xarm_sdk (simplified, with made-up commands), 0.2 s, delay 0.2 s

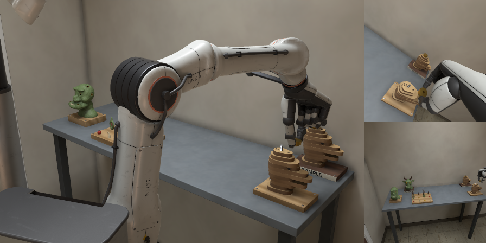R 587 -269 1065, -1 0 -100, 91 -40 -1, 13, tips 20 44 176, 22 92 178, 9 63 91, -14 61 81, -31 59 73. Base. Camera -526 -307 1513, 89 30 -35, 32 -95 -1
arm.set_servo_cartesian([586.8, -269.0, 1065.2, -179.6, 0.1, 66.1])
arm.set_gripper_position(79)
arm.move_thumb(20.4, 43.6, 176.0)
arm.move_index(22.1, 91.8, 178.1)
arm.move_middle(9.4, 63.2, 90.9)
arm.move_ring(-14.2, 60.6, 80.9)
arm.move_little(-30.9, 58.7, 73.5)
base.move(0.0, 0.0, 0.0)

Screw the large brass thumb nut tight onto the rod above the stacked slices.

arm.set_servo_cartesian([606.6, -241.2, 1062.7, -179.5, 0.2, 66.8])
arm.set_gripper_position(0)
arm.move_thumb(20.2, 49.5, 175.5)
arm.move_index(22.4, 86.6, 176.7)
arm.move_middle(9.4, 63.2, 90.4)
arm.move_ring(-14.3, 60.8, 80.7)
arm.move_little(-30.3, 58.6, 73.6)
base.move(0.1, 0.2, 0.0)
